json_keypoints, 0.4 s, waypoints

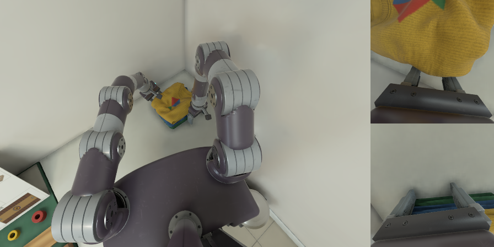R 392 -251 17, -1 0 -100, -35 94 0, 88. L 589 -79 34, 12 -30 -94, -32 89 -33, 51. Base. Camera 1 -24 871, 40 -16 -90, -37 -93 0
{"right": {"points": [393.3, -251.1, 136.9, 411.0, -301.8, 16.7, 373.8, -200.5, 17.0]}, "left": {"points": [574.3, -42.8, 147.8, 577.7, -47.7, 22.8, 600.6, -110.8, 46.1]}, "base": [0.0, 0.0, 0.000]}

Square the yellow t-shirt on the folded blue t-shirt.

{"right": {"points": [392.6, -251.6, 136.9, 410.9, -302.1, 16.8, 373.3, -201.1, 17.0]}, "left": {"points": [565.5, -44.2, 147.3, 567.8, -49.4, 22.2, 593.1, -111.5, 45.5]}, "base": [0.1, -0.1, 0.000]}
